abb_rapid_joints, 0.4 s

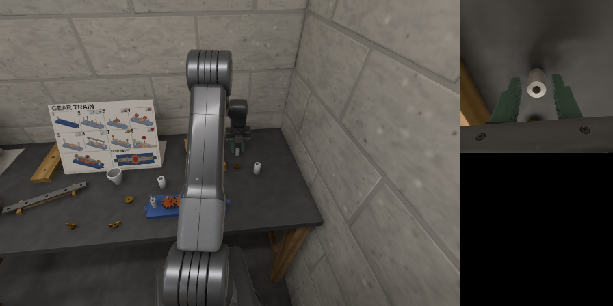R joints 19 58 68 0 54 -9, 607 -261 33, 0 0 -100, -18 -98 0, 34. Torso joints 458. Base. Camera -88 -24 705, 70 -20 -69, -27 -96 0
MoveAbsJ [19.3,58.0,67.8,-0.2,54.3,-8.9], vmax, fine, tool0;
g_MoveTo 34.4;
Set_torso [458.1];
Set_base [0.0,0.0,0.0];

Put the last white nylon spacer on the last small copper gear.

MoveAbsJ [19.3,57.9,67.8,-0.2,54.2,-9.2], vmax, fine, tool0;
g_MoveTo 1.1;
Set_base [0.0,0.1,0.0];
